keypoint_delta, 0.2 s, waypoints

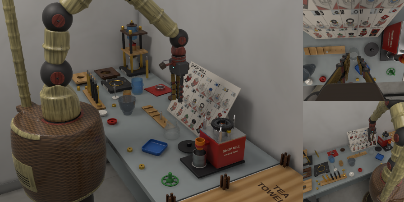R 112 701 1514, 0 100 -1, 44 -1 -90, 26. Camera 907, -1 43 90, 100 2 0

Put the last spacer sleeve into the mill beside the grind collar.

R477527543500499501500500501
